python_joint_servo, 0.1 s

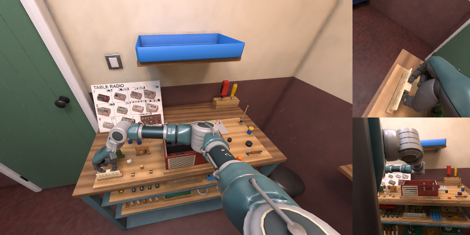R joints 65 26 -77 84 85 -55 -16, 545 68 64, -12 4 -99, 36 93 0, 15, tips 15 25 124, 15 68 125, 6 43 73, -10 40 65, -21 39 59. Torso joints 718. Base. Head -31 40. Camera 128 -46 629, 66 -39 -64, -51 -86 0
arm.servo_j([1.141, 0.451, -1.350, 1.466, 1.480, -0.959, -0.286])
arm.gripper.move(0.015)
arm.move_thumb(0.015, 0.025, 0.124)
arm.move_index(0.015, 0.068, 0.125)
arm.move_middle(0.006, 0.043, 0.073)
arm.move_ring(-0.010, 0.040, 0.065)
arm.move_little(-0.021, 0.039, 0.059)
torso.move(0.718)
base.move(0.000, 0.000, 0.000)
head.move(-0.532, 0.694)

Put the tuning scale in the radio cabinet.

arm.servo_j([1.137, 0.452, -1.351, 1.465, 1.478, -0.957, -0.287])
arm.gripper.move(0.007)
arm.move_thumb(0.016, 0.034, 0.122)
arm.move_index(0.016, 0.058, 0.123)
arm.move_ring(-0.010, 0.041, 0.065)
arm.move_little(-0.021, 0.039, 0.058)
